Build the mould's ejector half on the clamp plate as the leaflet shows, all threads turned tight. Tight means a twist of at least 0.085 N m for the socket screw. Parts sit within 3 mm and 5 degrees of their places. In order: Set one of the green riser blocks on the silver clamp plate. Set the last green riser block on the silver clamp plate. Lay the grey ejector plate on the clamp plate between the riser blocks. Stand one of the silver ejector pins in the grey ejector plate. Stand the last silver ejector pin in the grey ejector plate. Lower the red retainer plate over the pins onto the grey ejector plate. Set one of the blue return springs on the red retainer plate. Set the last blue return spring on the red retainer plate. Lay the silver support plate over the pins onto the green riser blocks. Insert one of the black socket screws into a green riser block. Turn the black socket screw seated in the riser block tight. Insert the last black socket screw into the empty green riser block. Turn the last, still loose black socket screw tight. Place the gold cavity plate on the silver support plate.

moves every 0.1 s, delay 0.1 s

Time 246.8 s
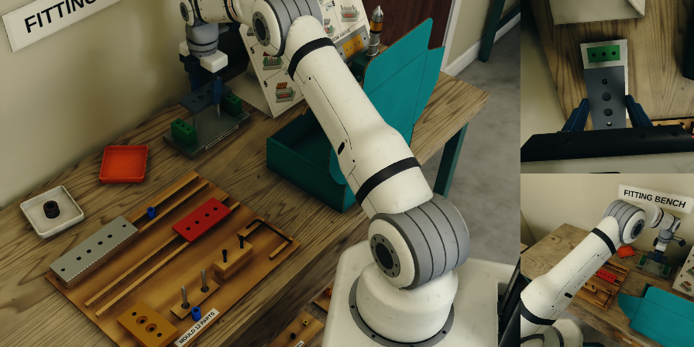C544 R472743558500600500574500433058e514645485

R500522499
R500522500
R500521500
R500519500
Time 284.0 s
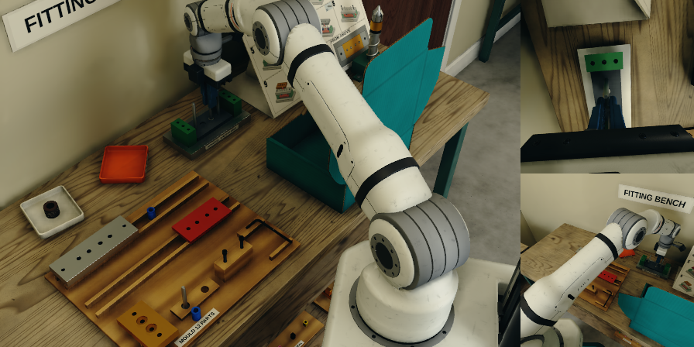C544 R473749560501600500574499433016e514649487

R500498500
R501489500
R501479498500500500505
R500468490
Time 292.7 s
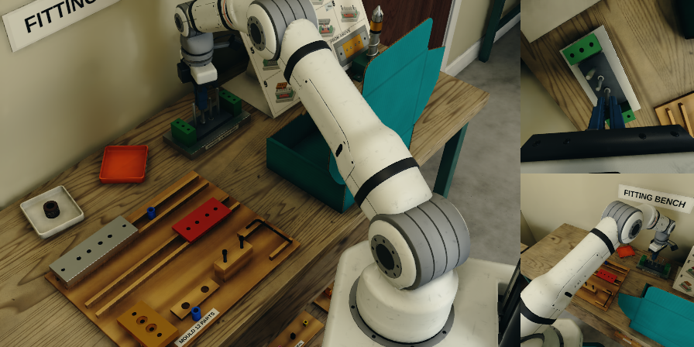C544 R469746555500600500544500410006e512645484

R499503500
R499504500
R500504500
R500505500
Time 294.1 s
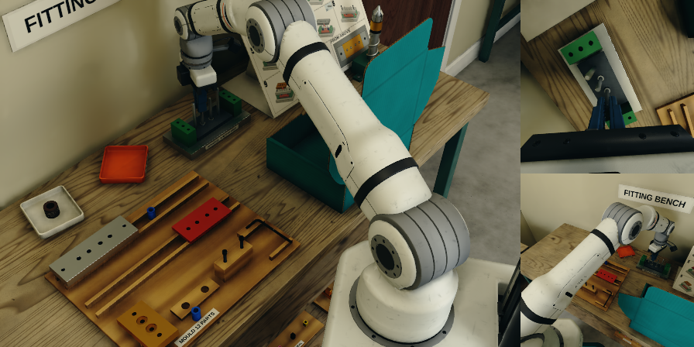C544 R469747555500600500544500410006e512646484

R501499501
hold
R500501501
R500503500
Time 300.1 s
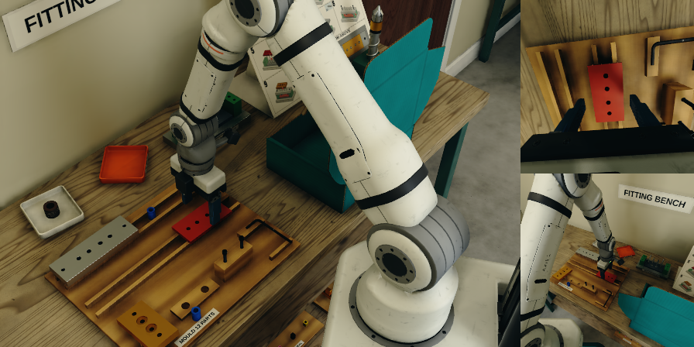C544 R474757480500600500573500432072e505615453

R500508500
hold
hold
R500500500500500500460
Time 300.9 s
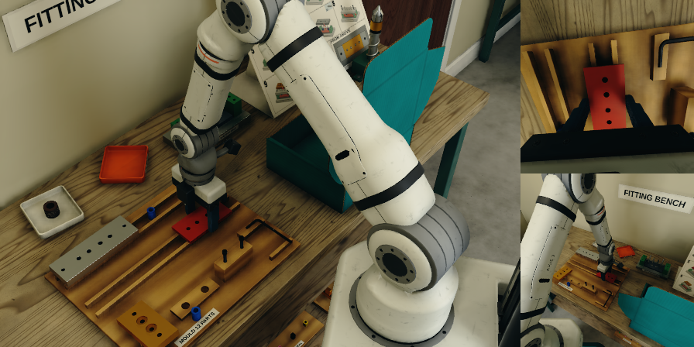C544 R474760480500600500573500432058e504616454

R500500500500500500490
R500500500500500500490
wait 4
R500490500
R500478500
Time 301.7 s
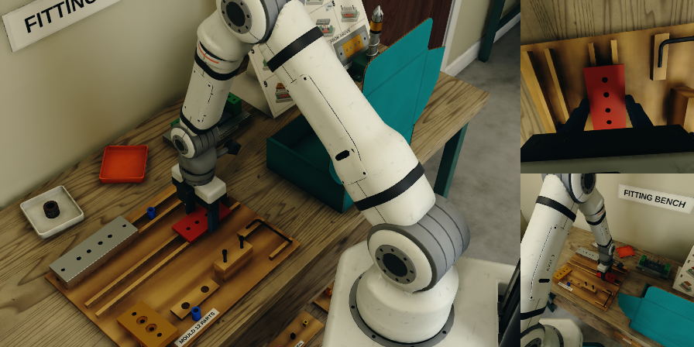C544 R474759480500600500573500432058e505615454

R501463500
R501453502
R500451511
R499457523
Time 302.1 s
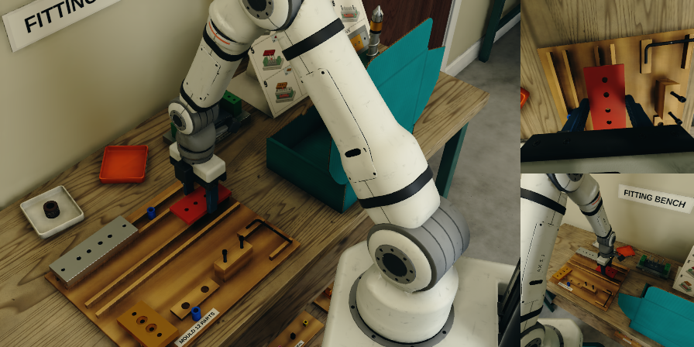C544 R474741482500600500573500432058e514605447

R499472537
R499487548
R499495553
R499497553501499500500
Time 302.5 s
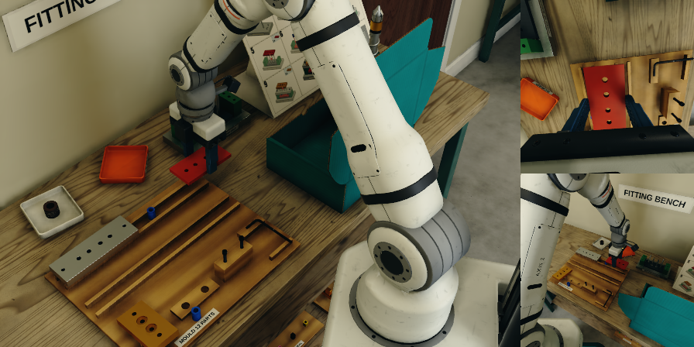C544 R474733501500600499573499432058e517607454

R499497552
R498496552
R498497552
R499497552
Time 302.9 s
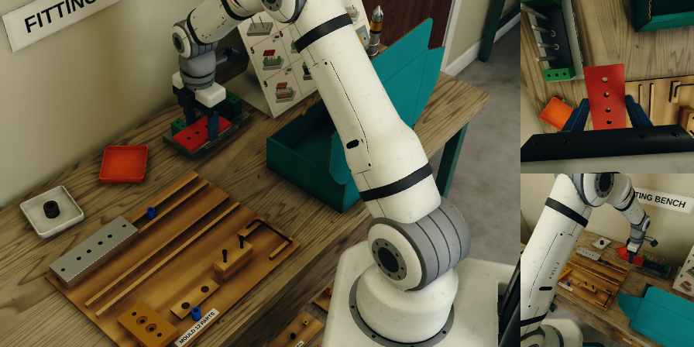C544 R473733524500600500574500432058e516616465

R499497552
R499497552
R499499551
R498501548
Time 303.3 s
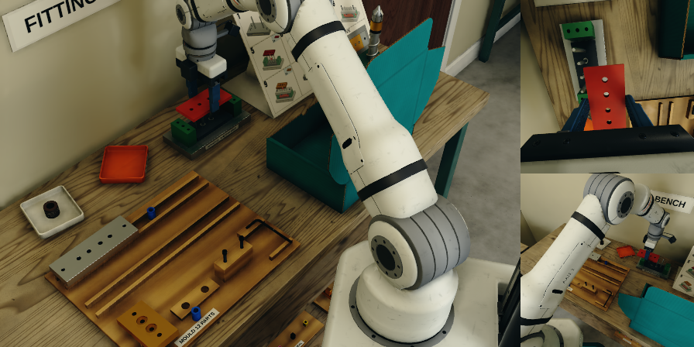C544 R472732544500600500574500432058e516626474

R499508536
R499513522
R500509509
R500502502500499500500
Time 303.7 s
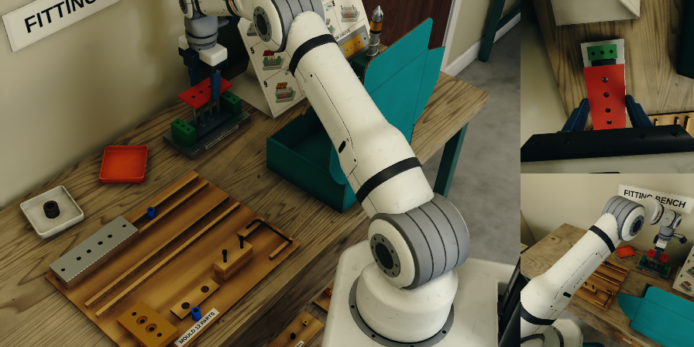C544 R472737558500600500574500432058e515641484

R500498499
hold
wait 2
R500499500
R500501500
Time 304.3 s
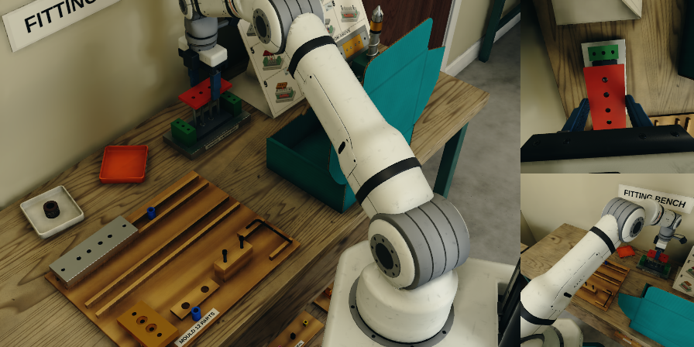C544 R471737558500600500574500433058e515642484

R500503500
R500503500
R500503500
R500503499
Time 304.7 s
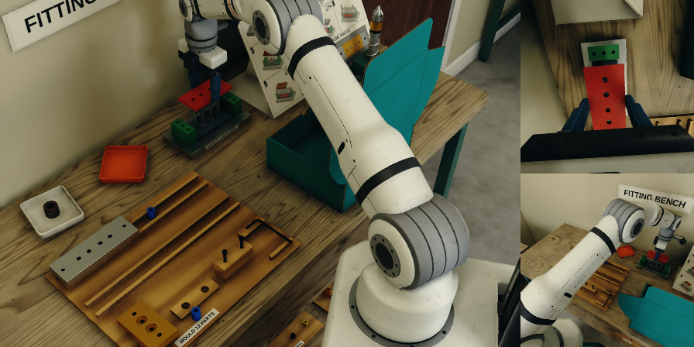C544 R471739558500600500574500433058e514643484

R500503499
R500503500
R501503500
R501503500
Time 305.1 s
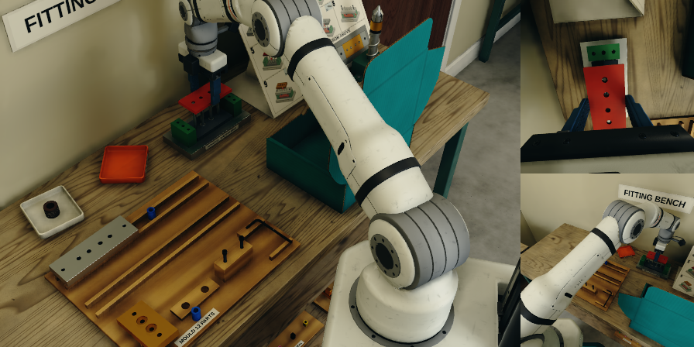C544 R471741558500600500574500433058e514644485

R501503499
R500503499
R500503499
R500504500
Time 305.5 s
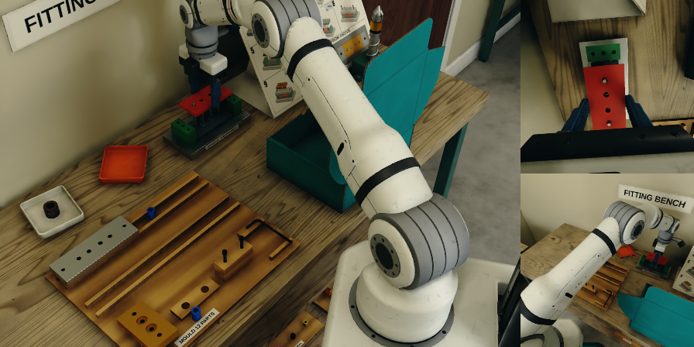C544 R471743558500600500574500433058e514645485

R501502500
R501500500
hold
hold
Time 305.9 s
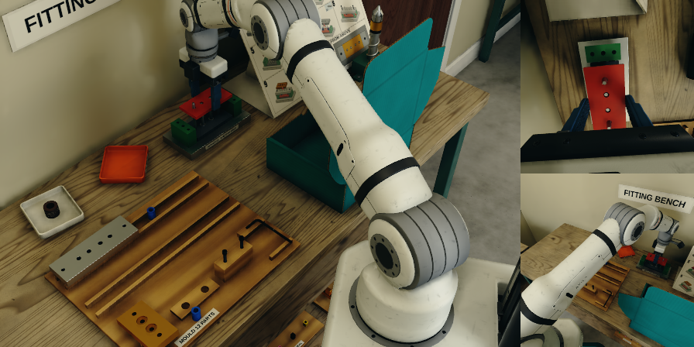C544 R471745558500600500574500433058e514645485

R500506499
R500514499
R500520499
R501521500
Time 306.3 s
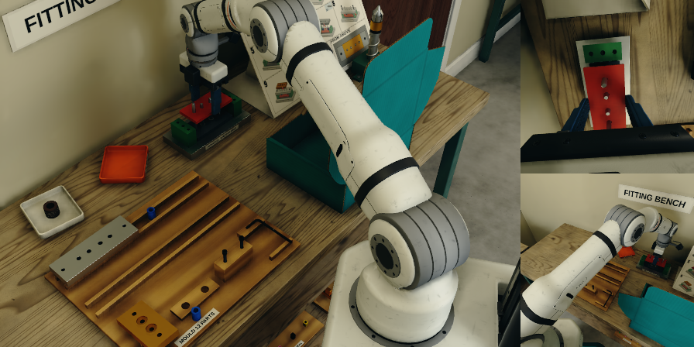C544 R471750558500600500574500433058e513648486

R501519500
R501516500
R500512499
R500507499
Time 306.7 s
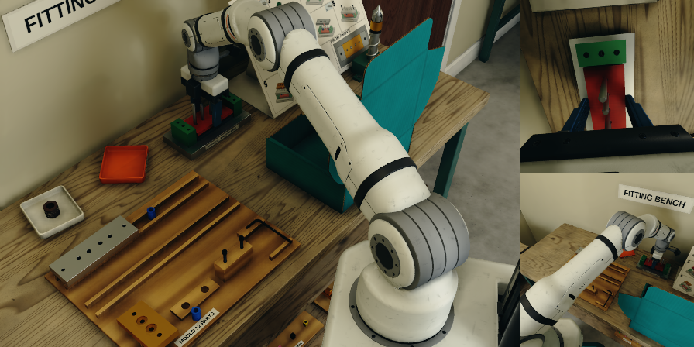C544 R471758558500600500574500433058e512653488

hold
R501501500
hold
hold
R500499500
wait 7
R500500500500500500511
hold
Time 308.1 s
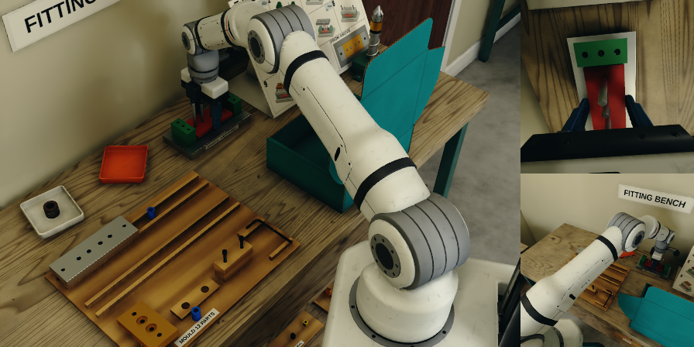C544 R471759558500600500574500433058e512654488

hold
hold
R501498500
R501490499
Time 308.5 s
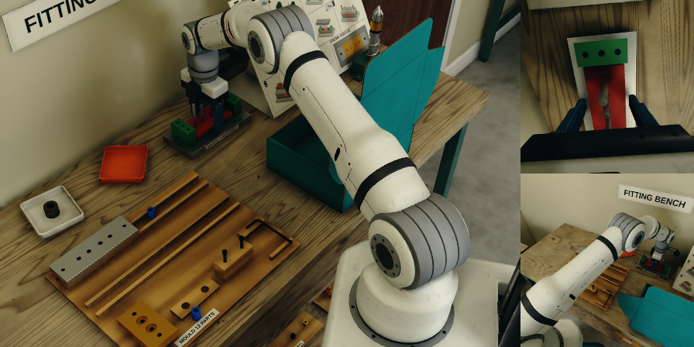C544 R471759558500600500574500433069e512654488

R501480499
R500467499
R499457498500500500462
R497454492
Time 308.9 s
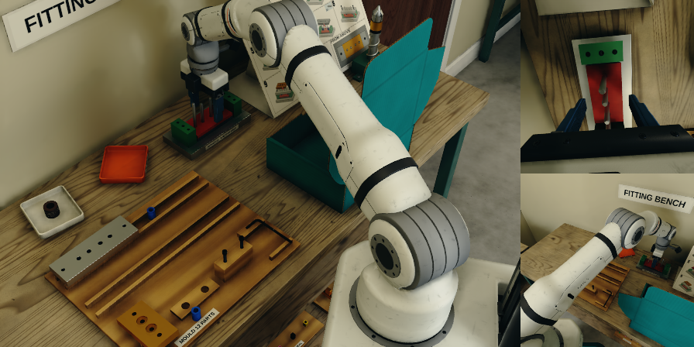C544 R471750558500600500574500433069e513648486

R494459482
R490474468
R486488457
R483497452
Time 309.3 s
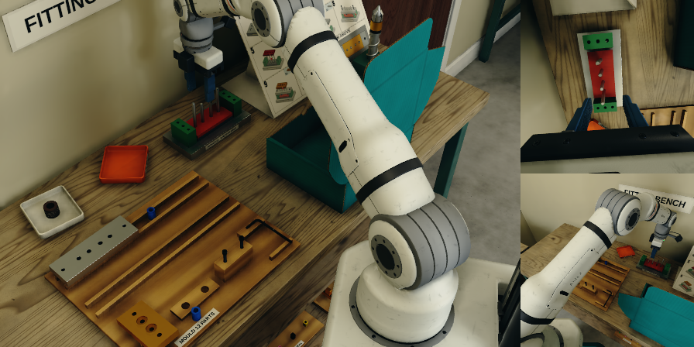C544 R468733547500600500574500433040e513631476

R483501451
R483504451
R483505452
R483507452
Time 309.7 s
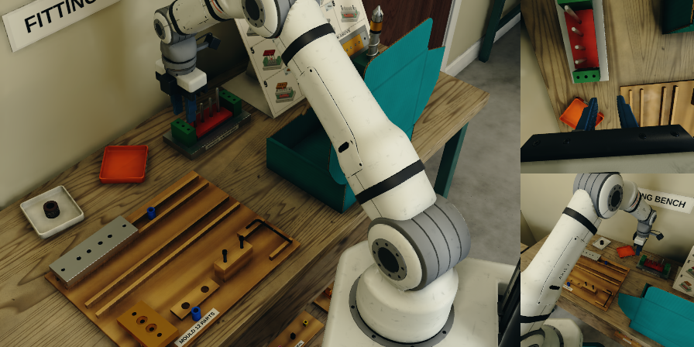C544 R461734526500600500574500433031e509621465

R484509452
R484510452
R484510453
R483511453
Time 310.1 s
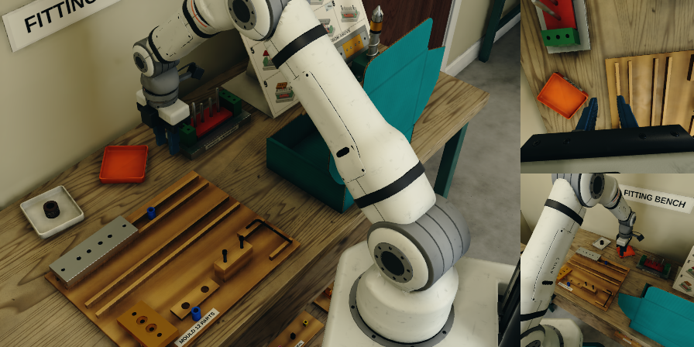C544 R454738505500600500574500433031e504617456

R484511455
R488508464
R492505475
R496502488
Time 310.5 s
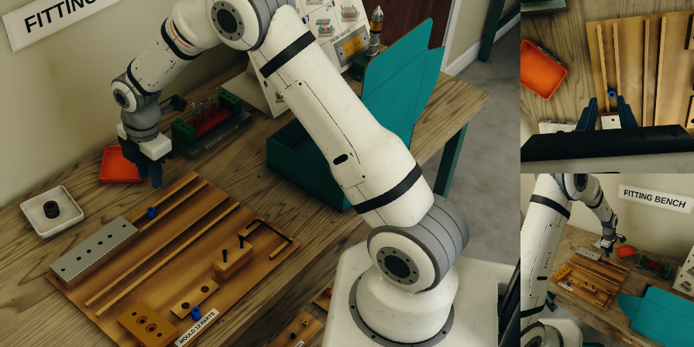C544 R448742487500600500574500433031e500616449

hold
R500500500
hold
R500503500
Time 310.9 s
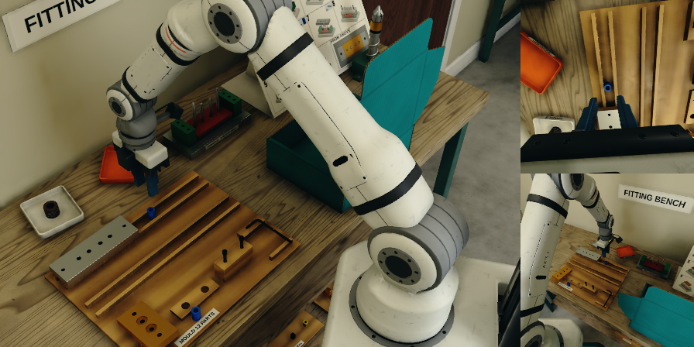C544 R447743485500600500574500433031e500616448

R500513500
R501525500
R501532500
R500532500
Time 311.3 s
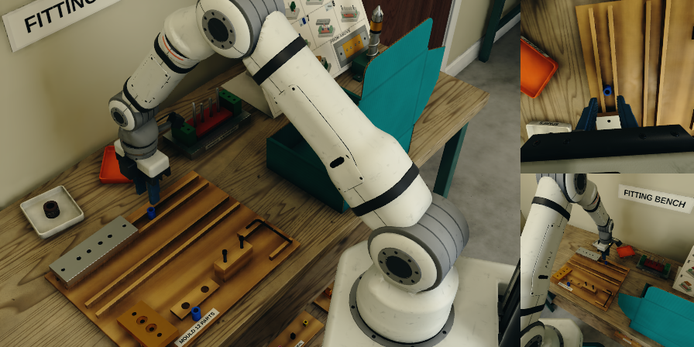C544 R447752485500600500574500433031e496621451

R500525500
R500517499
hold
R500502500
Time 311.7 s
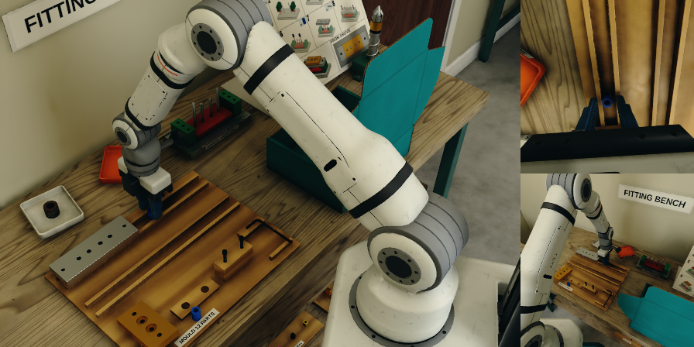C544 R447760485500600500574500433031e493626453

R500500500500500500469
hold
R500499500
hold
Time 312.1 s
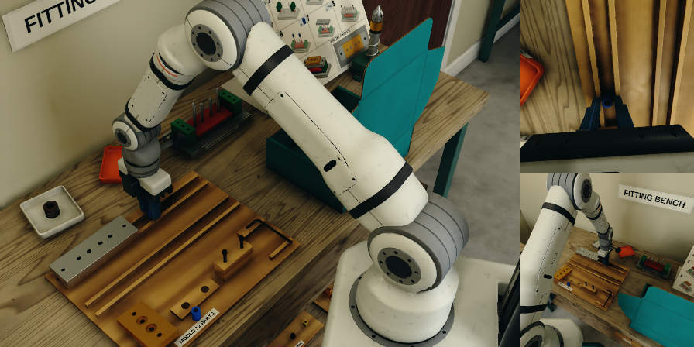C544 R447760485500600500574500433016e493626453

hold
hold
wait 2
R501492500
R501482500
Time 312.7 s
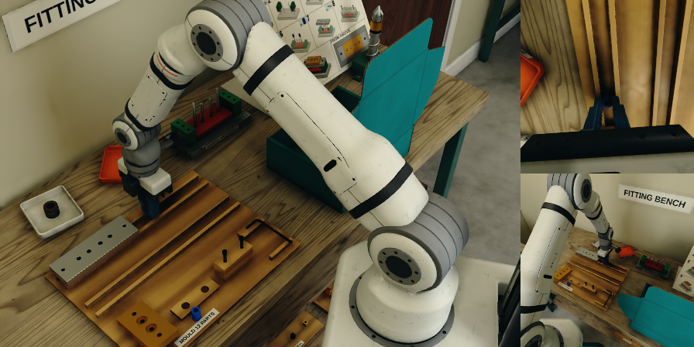C544 R447759485500600500574500433016e493625453

R501469500
R501460500
R502453503
R504452509
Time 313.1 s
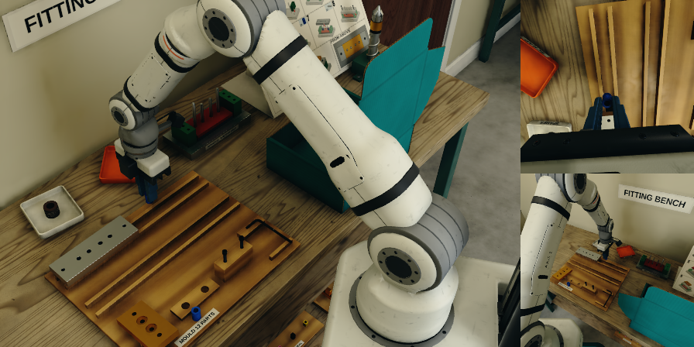C544 R448742486500600500574500433016e500616448

R509462523
R515476537500500500500
R518489547
R519495550
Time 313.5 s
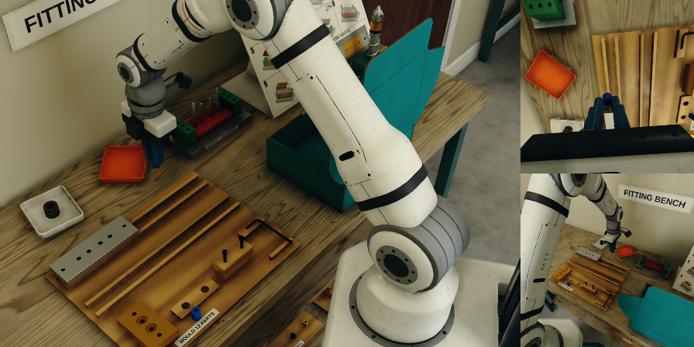C544 R453731500500600500574500433016e507612452

R520498549
R520499549
R519498550
R519498550
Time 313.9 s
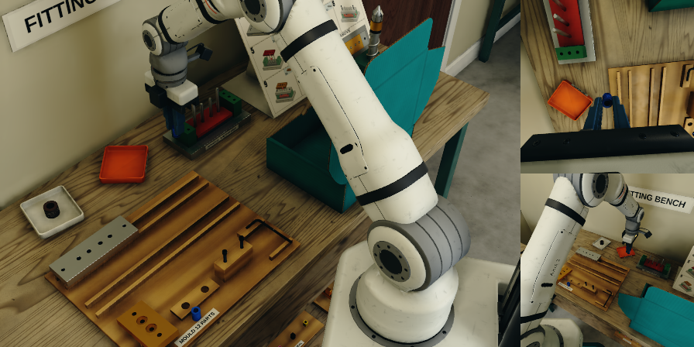C544 R461730522500600499574500433016e511618463

R520498549
R520498549
R519498549
R519499549
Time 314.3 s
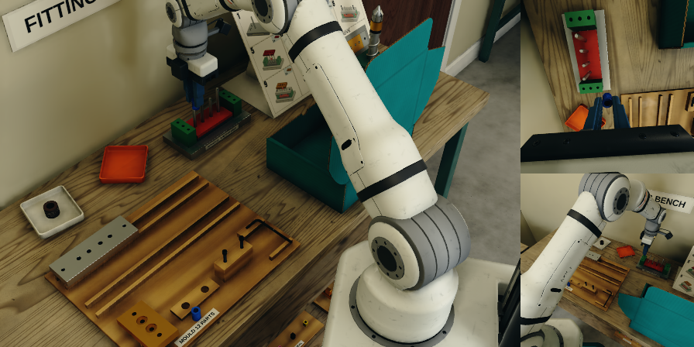C544 R470729544500600499574500433016e515627475

R519500549
R518503546
R514510534
R508515520
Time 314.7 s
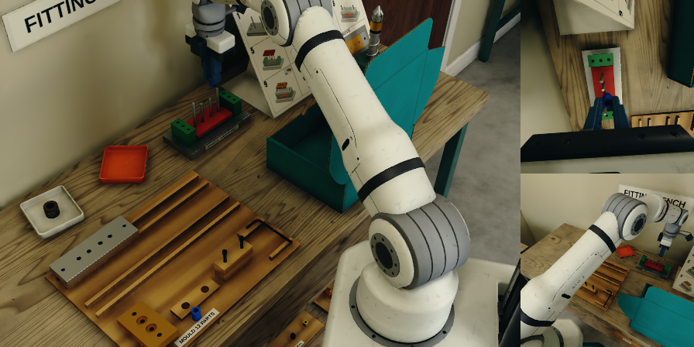C544 R477731563500600499574499433016e518641485

R503511508
hold
hold
R500499500
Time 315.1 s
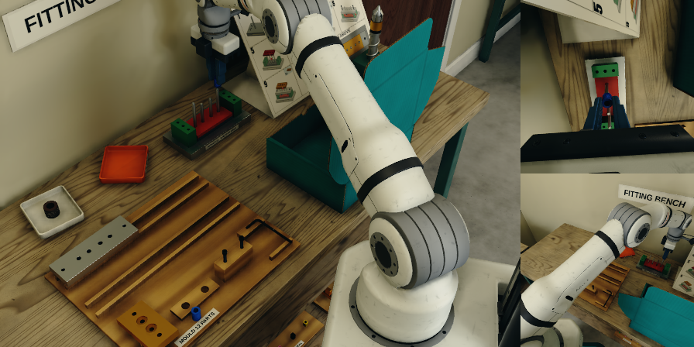C544 R478734565500600500574500433016e518644487

hold
R500500500
R500502500
R499504500
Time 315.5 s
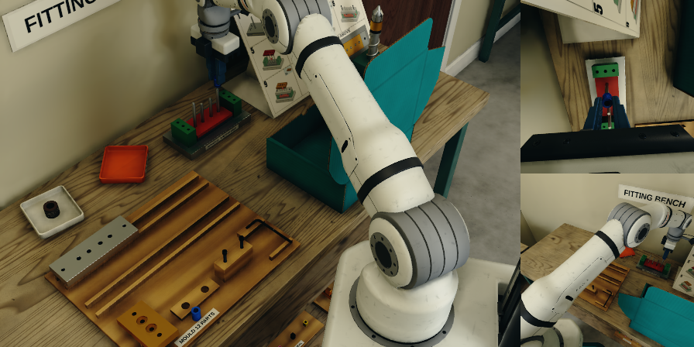C544 R478734565500600500574500433016e518644487

R499504500
R500504500
R501504500
R500505500
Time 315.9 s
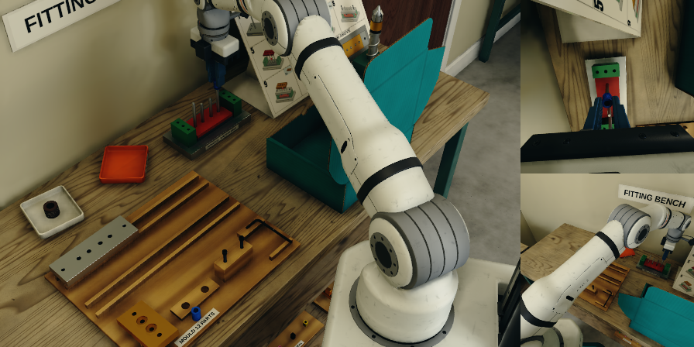C544 R478736565500600500574500433016e518645487

R500505500
R500504500
hold
hold
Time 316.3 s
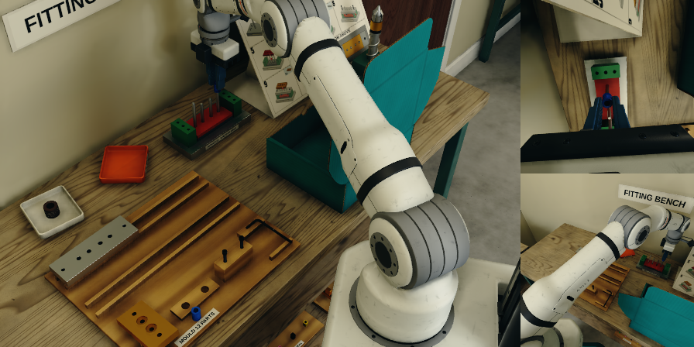C544 R478738565500600500574500433016e518646488

hold
R500508500
R500517500
R500523500
R500524500
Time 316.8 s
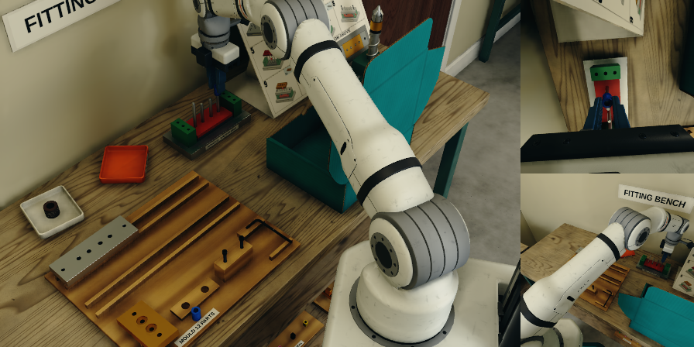C544 R478742565500600500574500433016e518648488

R500522500
R500519500
R500514500
R500510500
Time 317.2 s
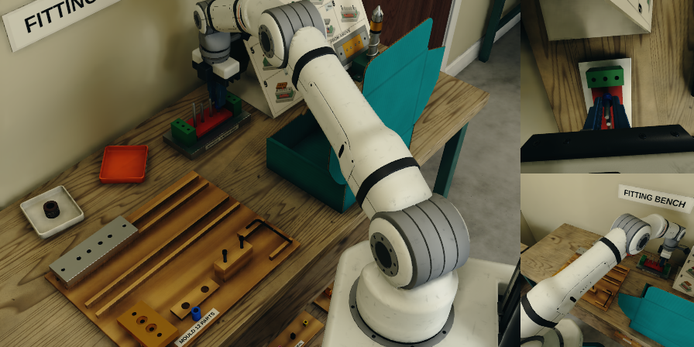C544 R478752565500600500574500433016e517654490

hold
hold
R500501500500500500511
hold
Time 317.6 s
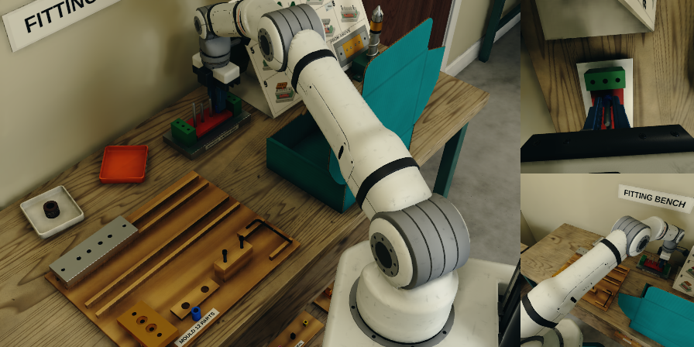C544 R478754565500600500574500433016e516655490

hold
hold
R501498499
R501490499
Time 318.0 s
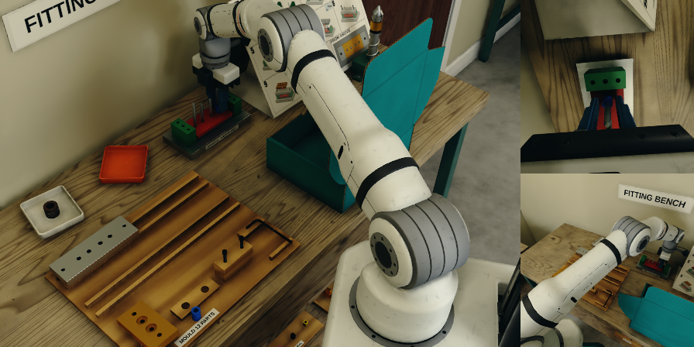C544 R478754565500600500574500433027e516654490

R500479500500500500505
R500465500
R500458496
R500463480
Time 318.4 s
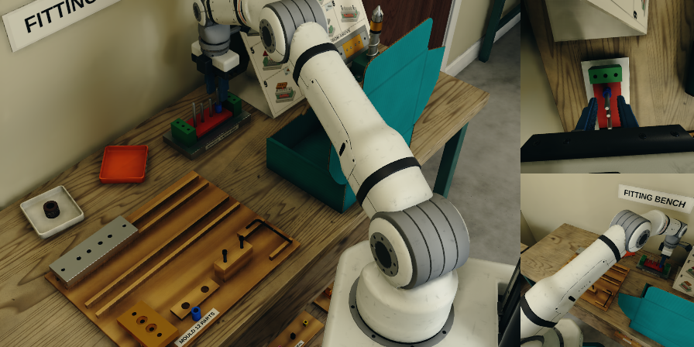C544 R478740564500600500574500433032e518646488

R499474463
R499485453
R499495449
R499500448
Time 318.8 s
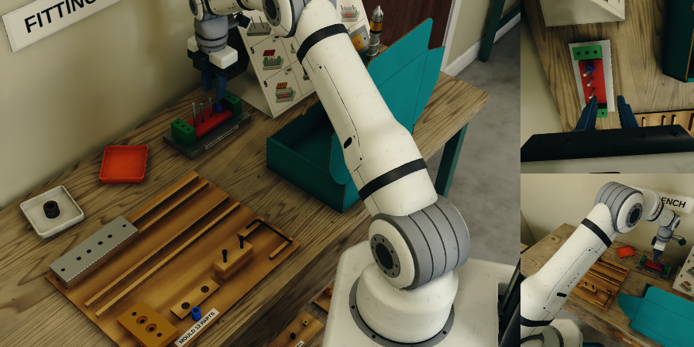C544 R477733548500600500574500433032e518631479

R498501448
R499502448
R499504448
R499504448
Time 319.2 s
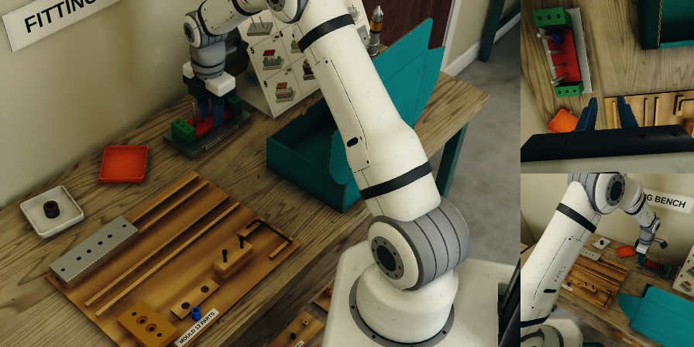C544 R477734523500600500574500433032e518614465

R499504448
R499505448
R499505448
R499504448
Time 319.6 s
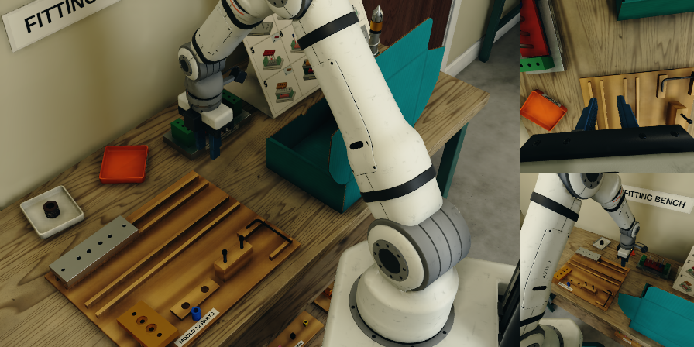C544 R477736500500600500574500433032e517607454

R499504448
R499505448
R499505448
R498505447
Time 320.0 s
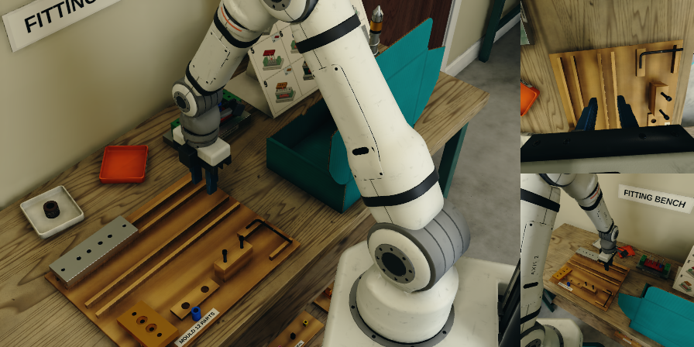C544 R477738477500600500574500433032e516601443

R498505447
R499505448
R499504448
R499504448
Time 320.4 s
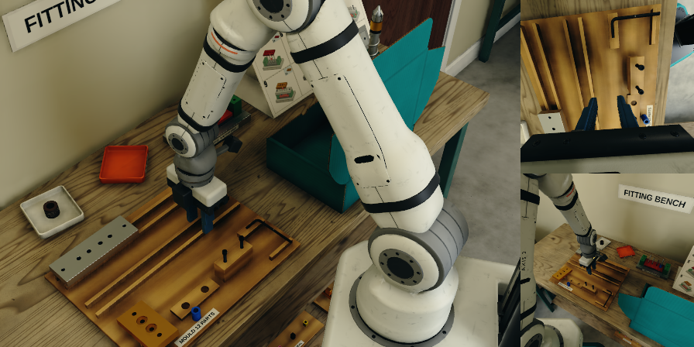C544 R476740454500600500574500433032e514598432

R499505448
R499505448
R499504450
R499503459
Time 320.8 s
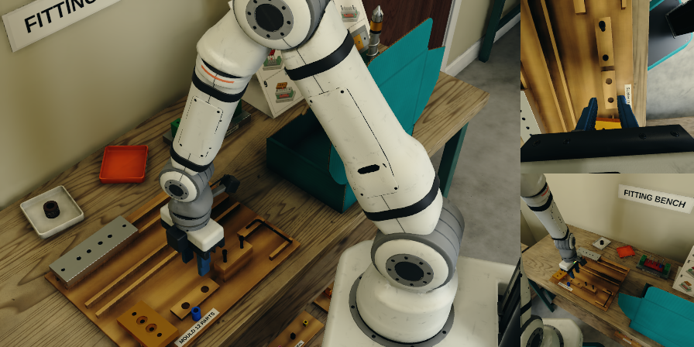C544 R476742431500600501574500433032e511597420

R499502471
R500502485
R500501495
hold
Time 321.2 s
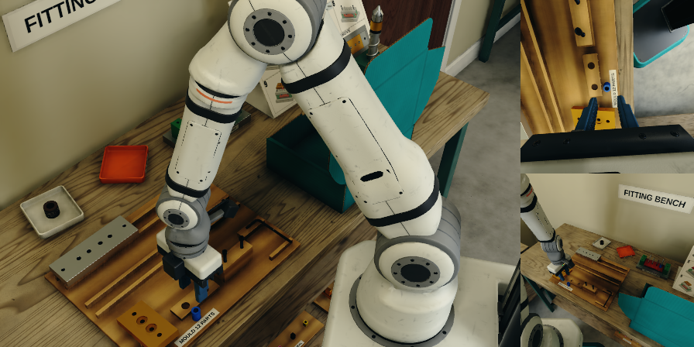C544 R476743423500600500574500433032e509597416

hold
hold
R500512501
R500526501
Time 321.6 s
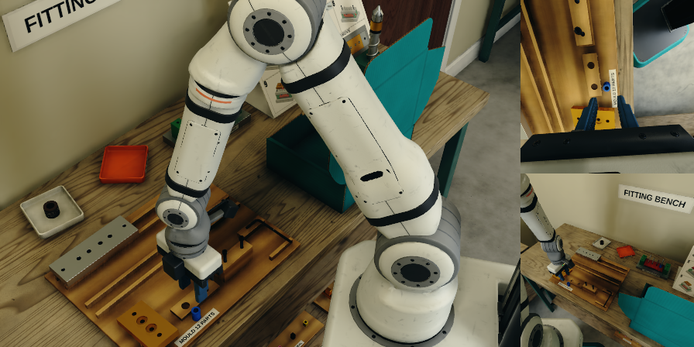C544 R476745424500600500574500433032e507598417

R499533501
R499533501
R500527501
R500518500
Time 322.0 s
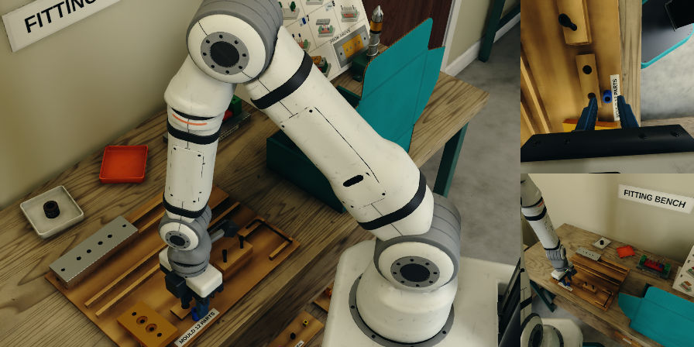C544 R476758424500600500574500433032e495608420

R500508500
R500502500
hold
R500500500500500500468
hold
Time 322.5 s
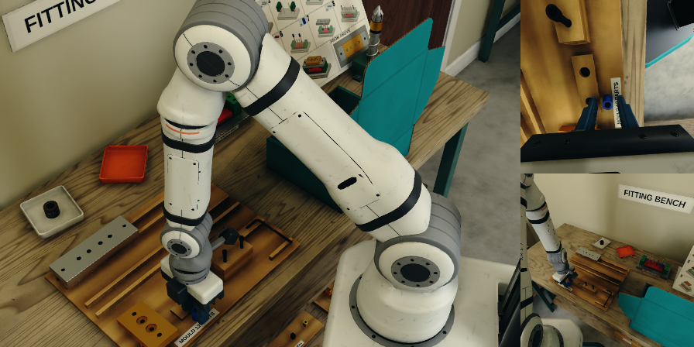C544 R476761424500600500574500433032e493610420

hold
hold
hold
hold
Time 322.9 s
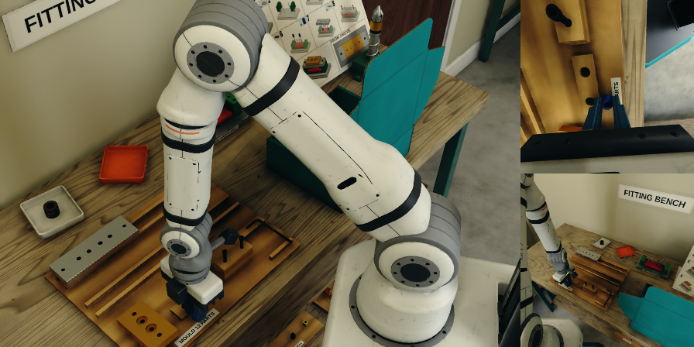C544 R476761424500600500574500433016e493610420

hold
hold
R501491500
R501480500
R500467500
